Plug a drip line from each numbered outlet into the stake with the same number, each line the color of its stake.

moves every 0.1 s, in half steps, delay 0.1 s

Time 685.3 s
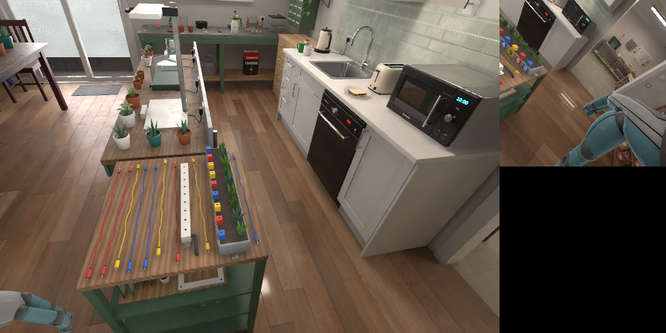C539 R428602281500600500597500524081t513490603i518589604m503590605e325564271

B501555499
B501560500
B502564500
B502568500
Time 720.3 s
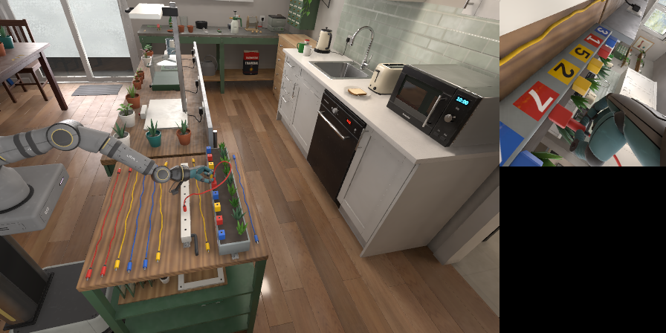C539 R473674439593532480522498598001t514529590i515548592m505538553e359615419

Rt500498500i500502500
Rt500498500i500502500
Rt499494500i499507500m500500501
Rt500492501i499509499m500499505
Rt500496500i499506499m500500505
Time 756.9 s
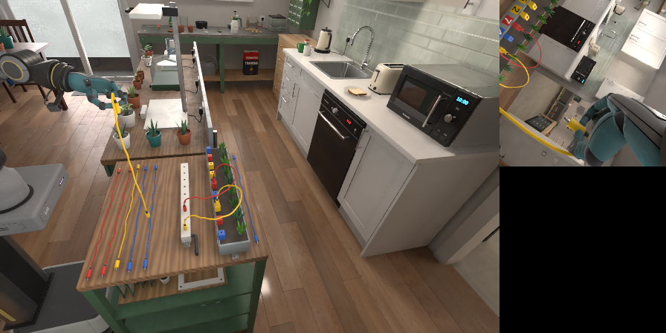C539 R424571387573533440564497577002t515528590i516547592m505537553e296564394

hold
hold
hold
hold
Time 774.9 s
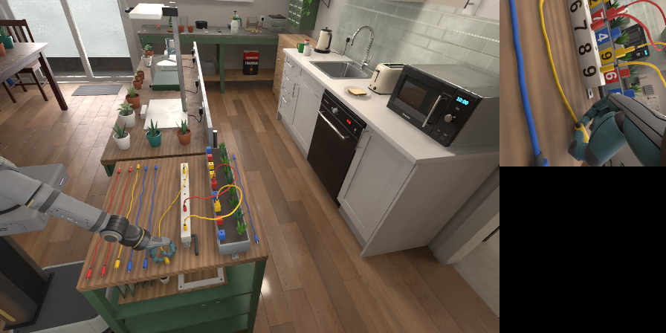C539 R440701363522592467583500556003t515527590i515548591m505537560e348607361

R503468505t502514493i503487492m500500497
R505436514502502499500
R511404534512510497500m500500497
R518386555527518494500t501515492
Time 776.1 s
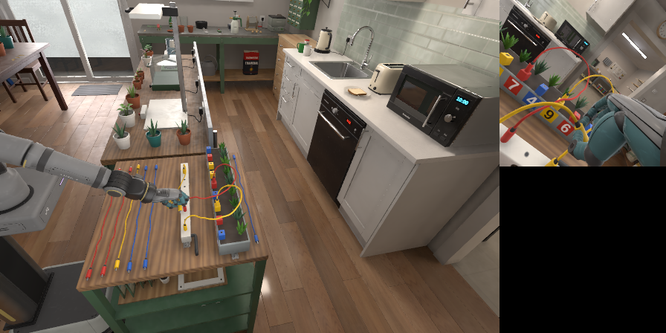C539 R450664394531594516594468508003t515527590i515548591m505538553e344590371

R529466592559536487500
R528472590559538487500
R529478592557538488500
R528482595557538488500e530520540
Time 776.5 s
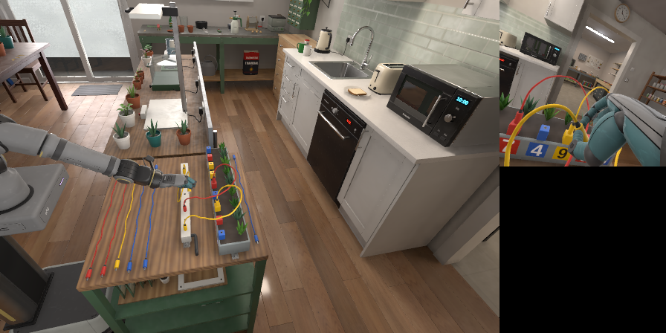C539 R455658411544581539589464474003t515527590i515548591m505538553e347589378

R528488595557536488500e534530535
R528494595557536488500
R528500595557536488500
R529506596557538488500
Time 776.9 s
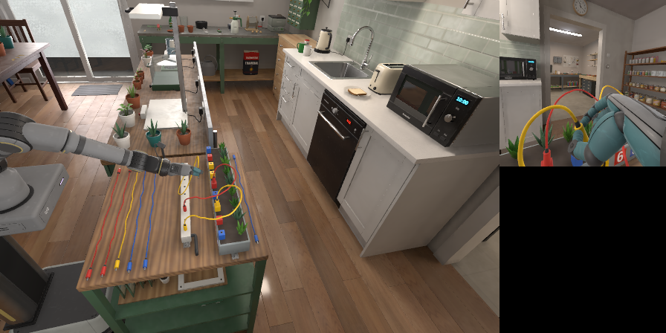C539 R461655429559561552578473443003t515527590i515548591m505538553e352593385

R529516599559538487500
R528530597556538486500
R527548593548532489500
R523562584538524491500
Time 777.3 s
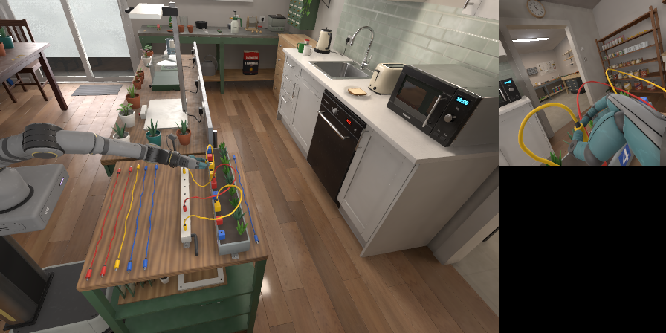C539 R467658446576537554561492421003t515527590i515548591m505538553e360606396

R516568559521514495500
R508562533
R503540512502502499500
hold
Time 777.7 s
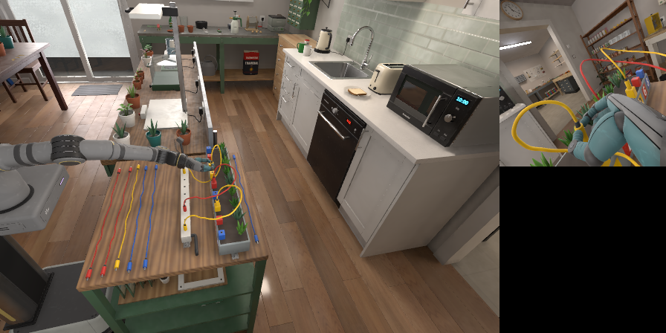C539 R470669456581528551553501415003t515527590i515548591m505538553e363622408

hold
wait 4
R499498496
hold
hold
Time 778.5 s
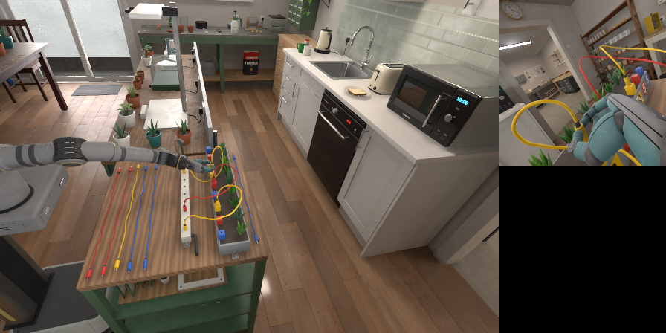C539 R470670456581528551553501415003t515527590i515548591m505538553e363624410

hold
hold
R499504498493500507500
R497508499486500515500
R497510499487500513500
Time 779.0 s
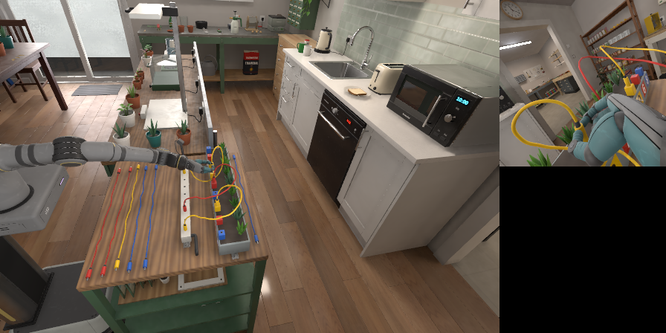C539 R470670456581529551553500415003t515527590i515548591m505538553e363624409

R497510499
R499512498498500504500
R499512498
R500514500
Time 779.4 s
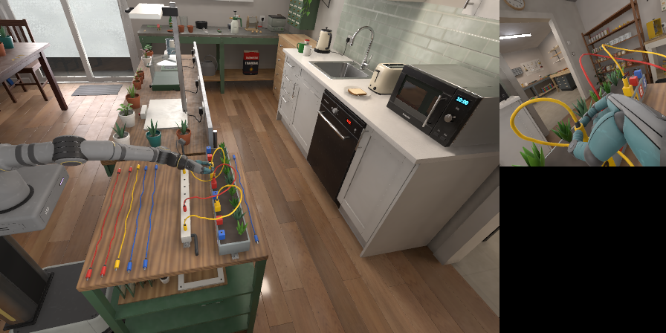C539 R469673456579537549553499415003t515527590i515548591m505538553e363624410

R500514500
R499512503
R499510503
hold
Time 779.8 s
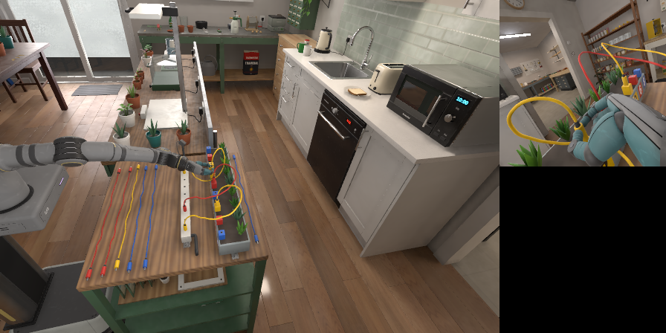C539 R469674455579537549553499415003t516527590i515548591m505538553e363625410

hold
R498508501t500517490i503484490
Rt501522485i505479485
R498514501i505479484
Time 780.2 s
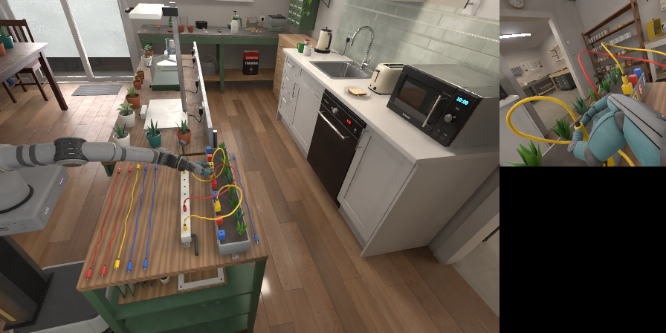C539 R469674456579537549553499415003t516528590i515548591m505538553e363625411

R498520501t502523484i505478483
R499528503
R499532503
R498530504
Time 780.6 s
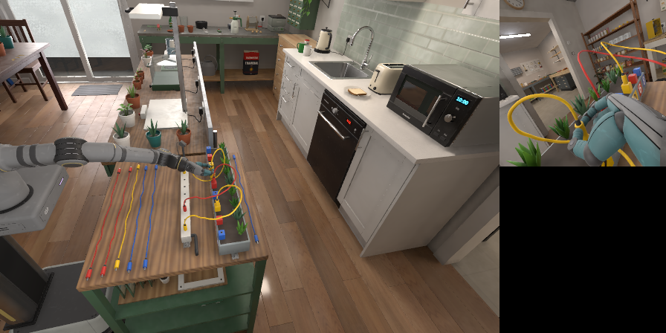C539 R469675456579537549553498415001t517529589i516548592m505538553e363626411

R497520502
R497510502
R497500499
R497496499
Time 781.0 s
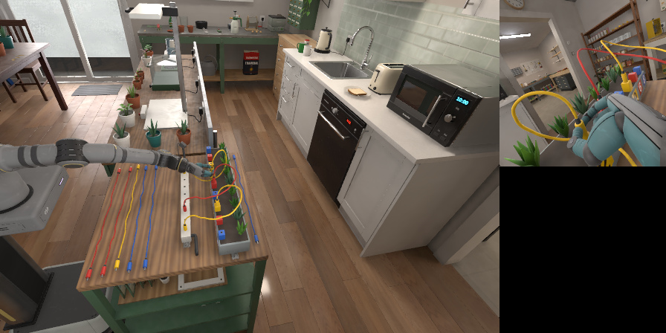C539 R470676456579537549553498415001t518529589i516548592m505538553e363627411

R497494499
R497494499
hold
hold
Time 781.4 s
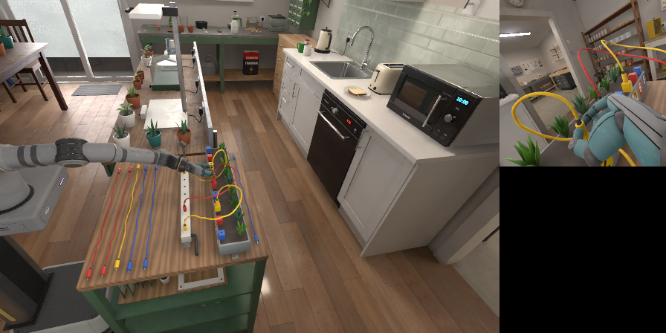C539 R469676456579538549553499415001t517529590i515549592m505538553e363626411

hold
hold
hold
hold
Rt501512494i503487492
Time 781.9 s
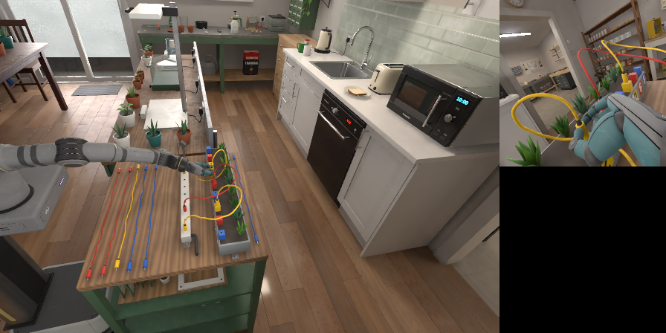C539 R469676456579538549553499415001t516530590i515549592m505538553e363626411

Rt501500500i500499500
Rt500499500i500501500
Rt500498500i500502500
Rt500498499i500502499
Rt500498499i500502499
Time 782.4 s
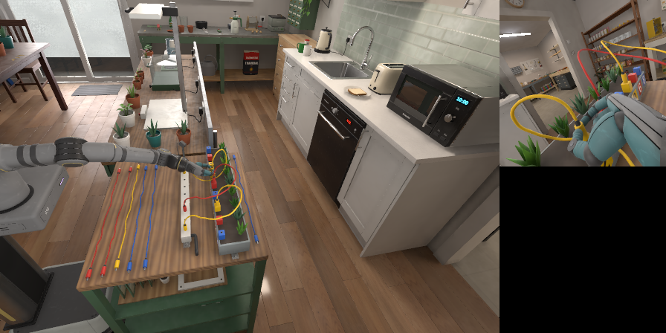C539 R469676456579538549553499415005t516527590i515551593m505538553e363626411

Rt499493500i499507499m500499503
Rt498495501i499506500m500499506
Rm500499506
Ri500501500m500500505
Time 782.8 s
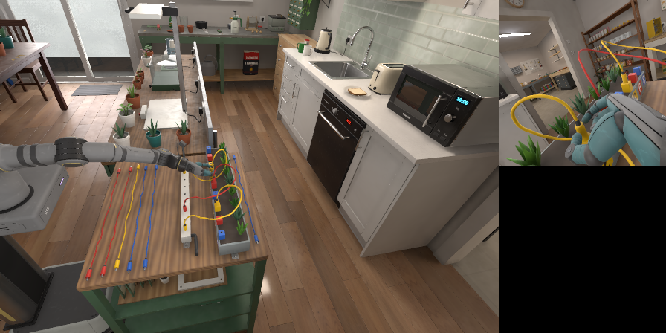C539 R469675456579538549553499415012t515522590i514557592m505537557e363626411

Rm500500504
hold
R487492492
R464480479
